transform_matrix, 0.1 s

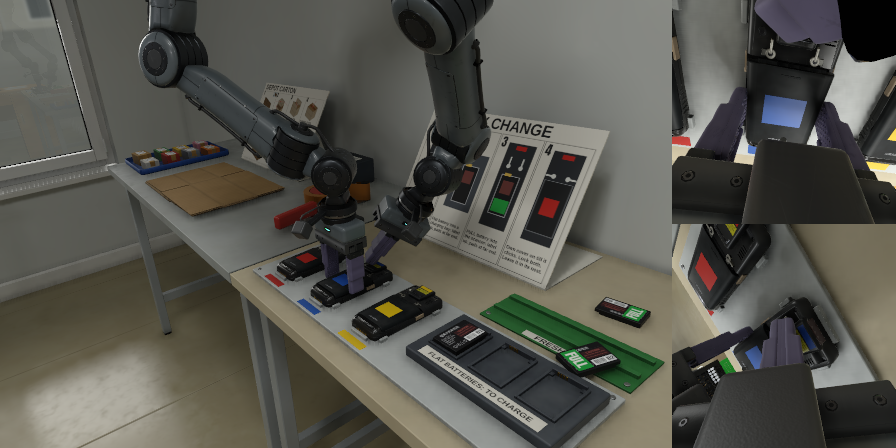R 240 60 43, -46 39 -80, 79 -23 -57, 0. L 164 35 29, 0 0 -100, 17 -98 0, 66. Base. Camera -158 -709 489, 36 85 -40, 90 -42 -8
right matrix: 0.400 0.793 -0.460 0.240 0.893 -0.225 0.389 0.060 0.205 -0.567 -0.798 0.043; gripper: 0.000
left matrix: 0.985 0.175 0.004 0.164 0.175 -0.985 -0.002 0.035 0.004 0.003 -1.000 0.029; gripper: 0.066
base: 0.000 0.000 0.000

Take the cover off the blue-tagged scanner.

right matrix: 0.400 0.797 -0.454 0.240 0.893 -0.226 0.390 0.060 0.208 -0.561 -0.801 0.040
left matrix: 0.985 0.175 0.005 0.163 0.175 -0.985 -0.002 0.037 0.004 0.002 -1.000 0.036; gripper: 0.056
